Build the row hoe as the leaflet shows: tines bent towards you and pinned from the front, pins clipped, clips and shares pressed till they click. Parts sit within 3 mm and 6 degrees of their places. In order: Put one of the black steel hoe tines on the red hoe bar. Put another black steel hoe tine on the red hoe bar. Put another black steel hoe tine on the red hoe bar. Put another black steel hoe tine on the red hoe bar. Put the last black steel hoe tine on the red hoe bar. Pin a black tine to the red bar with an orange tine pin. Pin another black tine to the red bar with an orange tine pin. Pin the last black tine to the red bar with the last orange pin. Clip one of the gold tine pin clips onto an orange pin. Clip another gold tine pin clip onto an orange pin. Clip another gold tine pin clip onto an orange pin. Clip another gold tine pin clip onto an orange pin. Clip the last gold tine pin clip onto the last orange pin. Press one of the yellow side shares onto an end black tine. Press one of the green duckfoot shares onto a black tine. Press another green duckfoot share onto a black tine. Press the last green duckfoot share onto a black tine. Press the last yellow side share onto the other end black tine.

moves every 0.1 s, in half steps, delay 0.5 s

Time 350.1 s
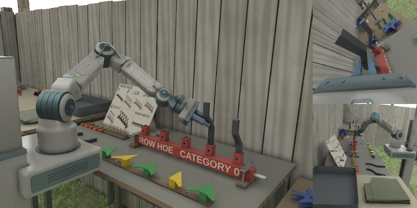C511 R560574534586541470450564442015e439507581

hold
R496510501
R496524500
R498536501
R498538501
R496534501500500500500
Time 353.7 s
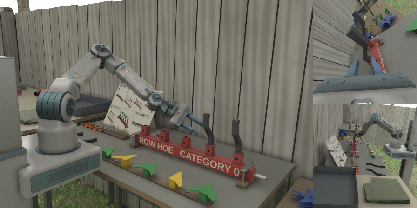C511 R549581540585546473448561440038e433508584

R423484533501482532500
R430484530501482532500
R438486529500482528500
R450488525500486523500
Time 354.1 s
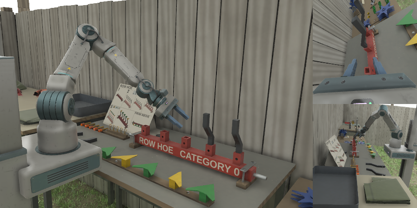C511 R532577548576563484445550433048e421487571

R468492516502492516500
R488496507
hold
R501500502
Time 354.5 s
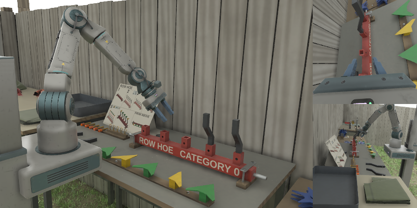C511 R515573556561579494445537425048e413471554

hold
R498502501498498501500
R489508506496498506500
R472518517493498511500
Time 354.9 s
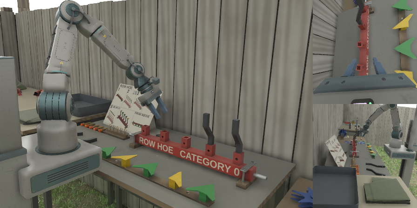C511 R509572558554584498446533423048e412466545

R452530531490494519500e488514526
R429542545485490529500e483522540
R406554558484486538500e478530549
R381562570485482546500e473536553
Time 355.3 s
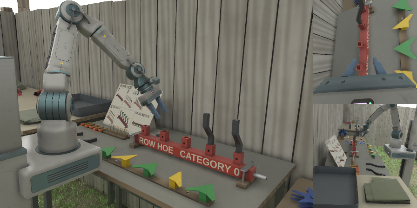C511 R509572559553584497446532422048e412466546

R354564579488478554500e467542555
R330562588492472560500e461546557
R313558593499468566500e459550556
R304550592505466571500e460554553
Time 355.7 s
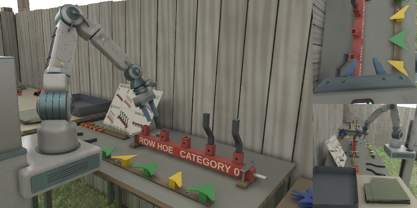C511 R496580566538592492447515417048e410469551

R304540587509466571500e458556548
R311526578514466567500e460554541
R326514566519470563500e461550534
R351504553519474557500e466546530
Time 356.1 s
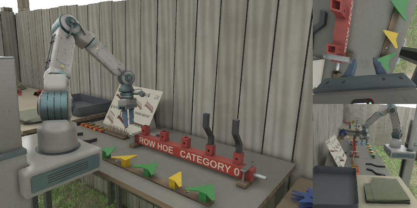C511 R463593584501599488463489408048e402478563

R380498540517480547500e474538522
R410496529515486535500e480528514
R445496518511492524500e488518509
R477496506e495508504
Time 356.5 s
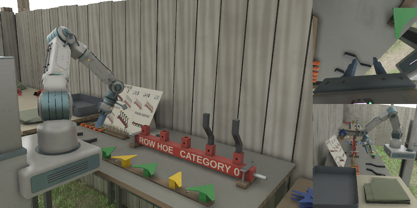C511 R421601602456589489496485401048e392490573

R496498501501498504500
hold
hold
hold
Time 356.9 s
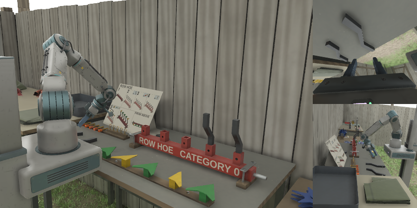C511 R397601610432573490513498401048e385498578

hold
R502500499
hold
hold
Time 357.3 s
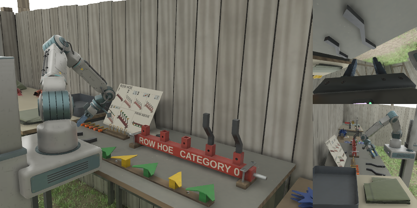C511 R396600611430571490514500401048e385500579

R502502499
R502514499
R500530500500502500500
R500542500
R499548498
R499544498e498532518
R500532500e497528514
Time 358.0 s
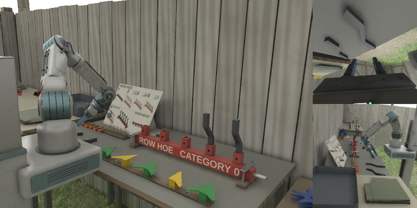C511 R396601611430571490514500401048e385500579

R500518500
R502510499
hold
R500502500
